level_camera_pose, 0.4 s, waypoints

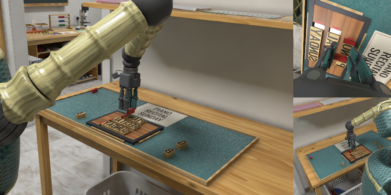R -64 508 1309, -5 100 -8, 62 10 78, 39. Camera 601, 1 34 94, 100 -4 0
R484627577495600492562510578039

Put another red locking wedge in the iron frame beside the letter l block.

R466631578492599490564513576029
